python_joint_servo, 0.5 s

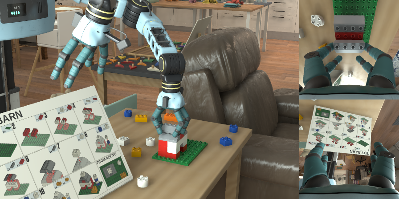R joints 106 24 -116 52 120 -107 108, 531 -236 380, -39 -4 -92, 10 -99 -1, 112, tips 19 -66 131, 19 66 131, -19 66 131, -19 -66 131. L joints 68 29 -96 66 78 -67 -135, 535 189 98, 0 0 -100, 100 9 0, 59, tips 19 37 131, 19 -38 131, -19 -26 130, -19 26 130. Torso joints 793. Base. Camera 1178 -987 626, -50 81 -30, 85 52 1
right.servo_j([1.851, 0.417, -2.019, 0.900, 2.103, -1.860, 1.884])
right.gripper.move(0.112)
right.move_thumb(0.019, -0.066, 0.131)
right.move_index(0.019, 0.066, 0.131)
right.move_middle(-0.019, 0.066, 0.131)
right.move_ring(-0.019, -0.066, 0.131)
left.servo_j([1.183, 0.515, -1.673, 1.152, 1.367, -1.172, -2.351])
left.gripper.move(0.059)
left.move_thumb(0.019, 0.037, 0.131)
left.move_index(0.019, -0.038, 0.131)
left.move_middle(-0.019, -0.026, 0.130)
left.move_ring(-0.019, 0.026, 0.130)
torso.move(0.793)
base.move(0.000, 0.000, 0.000)

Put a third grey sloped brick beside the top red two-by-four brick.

right.servo_j([1.853, 0.419, -2.019, 0.904, 2.103, -1.860, 1.886])
left.servo_j([1.179, 0.517, -1.673, 1.152, 1.368, -1.167, -2.352])
left.gripper.move(0.082)
left.move_thumb(0.019, 0.048, 0.131)
left.move_index(0.019, -0.049, 0.131)
left.move_middle(-0.019, -0.041, 0.131)
left.move_ring(-0.019, 0.041, 0.131)
